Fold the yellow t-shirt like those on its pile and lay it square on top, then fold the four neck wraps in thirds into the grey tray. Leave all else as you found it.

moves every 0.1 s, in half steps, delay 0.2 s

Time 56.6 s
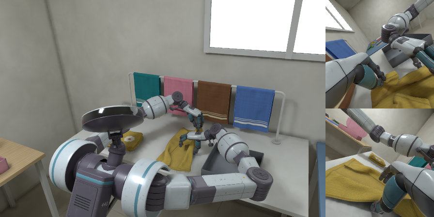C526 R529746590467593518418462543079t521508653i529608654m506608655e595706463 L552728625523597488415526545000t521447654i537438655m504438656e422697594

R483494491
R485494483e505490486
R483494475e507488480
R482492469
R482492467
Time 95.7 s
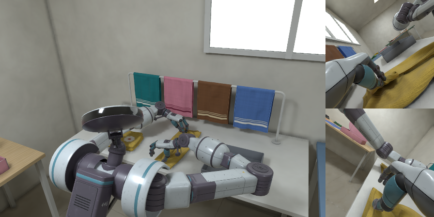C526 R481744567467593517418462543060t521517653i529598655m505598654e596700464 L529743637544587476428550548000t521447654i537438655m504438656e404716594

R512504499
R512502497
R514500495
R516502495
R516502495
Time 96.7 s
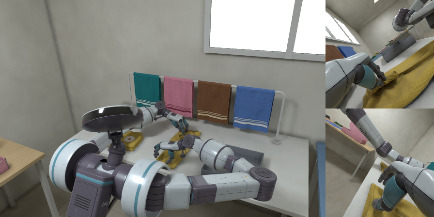C526 R488746565467593518418462543060t521518653i529598655m505598654e597701457 L529743637544587476428550548000t521447654i537438655m504438656e404716594

R519500491e503500482
R517502491e503500482
R514500493
R510500495
hold
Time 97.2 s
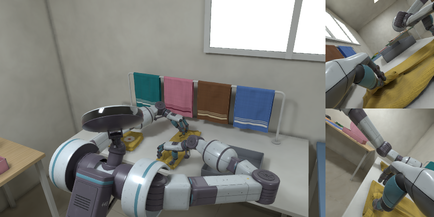C526 R493746563467593518418462543060t521518653i529598655m505598654e598701452 L529743637544587477428550548000t521447654i537438655m504438656e404716594

hold
R500500500
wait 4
R500498500
hold
hold
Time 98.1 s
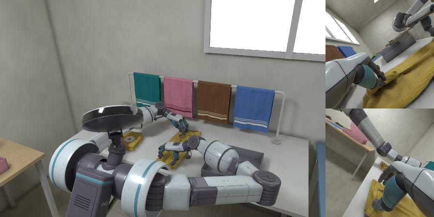C526 R494746562467593517418462544060t521518653i529598655m505598654e599701451 L529743637544587476428550548000t521447654i537438655m504438656e404716594

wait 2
R506500498
R514500495
R518500493
R516500495498500498500
R508500498496500494500
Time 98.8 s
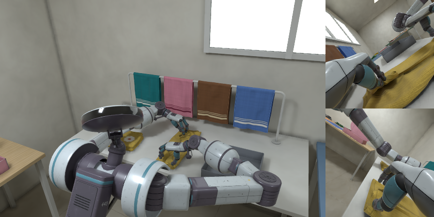C526 R496745562467593518418462543060t521518653i529598655m505598654e599701450 L529743637544587476428550548000t521447654i537438655m504438656e404716594

R502496502495500490500
R498492504495500488500
R498492504495500488500
R496492504495500490500
R496490506493500490500e498476528
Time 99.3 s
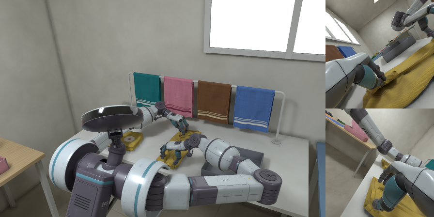C526 R498745561473595515416469544060t521518653i529598655m505598654e599698451 L529743637544587476428550548000t521447654i537438655m504438656e404716594

R498490506494500492500e499474524
R498492504496500492500e499484516
R496496504496500492500e497486520
R494498506495500490500
R491500510491500483500
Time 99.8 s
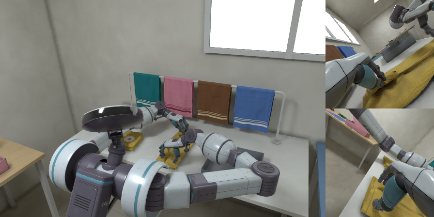C526 R498743562481598510414479546060t521518653i529598655m505598654e599693457 L529743637544587476428550548000t521447654i537438655m504438656e404716594

R487500511489500479500
R487500511487500477500
R489500511487500477500
R489500509487500475500
R489504509487500475500e481462557
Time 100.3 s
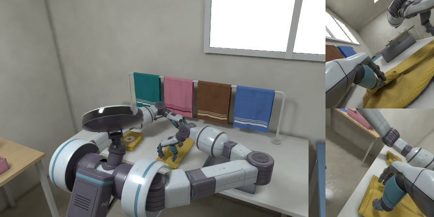C526 R496743564497600501412496547060t521518653i529598655m505598654e596687468 L529743637544587476428550548000t521447654i537438655m504438656e404716594

R492508508489500477500
R492510508489500477500
R494512506491500481500
R496510506493500486500
R494506504
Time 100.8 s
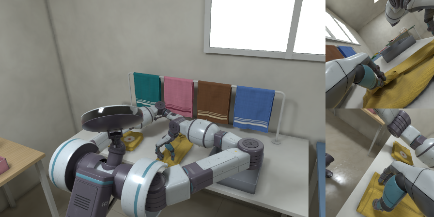C526 R494745566518598490413520546060t521518653i529598655m505598654e590679484 L529743637544587476428550548000t521447654i537438655m504438656e404716594

R490502503
R484500507
R479500509
R479500511
R479502513e489492519
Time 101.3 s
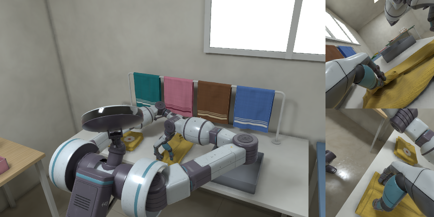C526 R492746567524596487415527545060t521518653i529598655m505598654e587677490 L529743637544587476428550548000t521447654i537438655m504438656e404716594

R481502511
R483500509
R490500505
R494498504
R498496502502500504500
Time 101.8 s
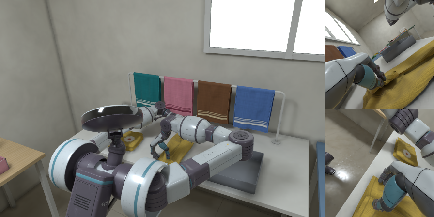C526 R487746570524596487415527545060t521518653i529598655m505598654e584676495 L529743637544587476428550548000t521447654i537438655m504438656e404715594

R500492500504500506500
R502484498504500508500
R500480498504500508500
R500478500504500506500
R500480500504500506500
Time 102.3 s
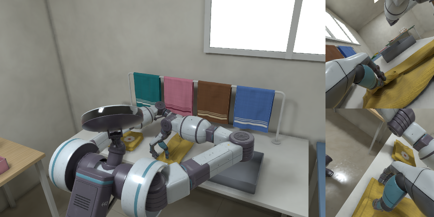C526 R486744570521597489414523545060t521518653i529598655m505598654e585677494 L529743637544587476428550548000t521447654i537438655m504438656e404715594

R500482500504500506500
R502488498
hold
R500498500
hold
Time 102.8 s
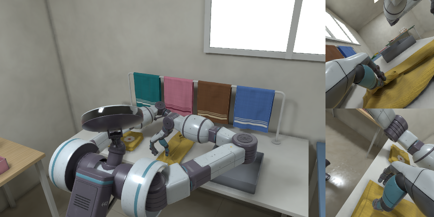C526 R486739570515598492413517546060t521518653i529598655m505598654e586677491 L529743637544587476428550548000t521447654i537438655m504438656e404715594

hold
L500498500502500502500t503472488i492515493m502510494
L500498500502500504500t502487494i493505497m501498498
L500496500504500506500t501516500i495484501m500475502
L500496500504500506500t501536501i497468501m500465501
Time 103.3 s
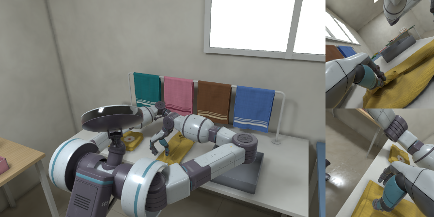C526 R486739570515598492413517546060t521518653i529598655m505598654e586677491 L529743637543587477428549548000t521447654i536438655m504438656e404715594

L500496500504500506500t504536501i499465499m502472499
L500498500504500506500t500528499i498477498
L500496500504500506500t500512499i498489499m501492499
L500494500504500506500t499504500
L500492500504500506500i500499500
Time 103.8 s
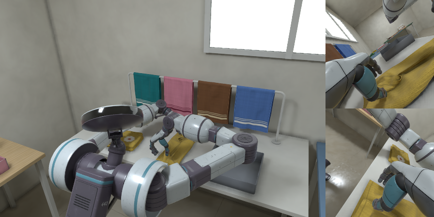C526 R486739570515598492413517546060t521518653i529598655m505598654e586677491 L528743637538590480425543550060t522482654i531401655m506403655e405712595

L502490498504498506500t500499500
L502486498504498508500
L502482498505498512500
L502478496507498516500
L504478496509498519500
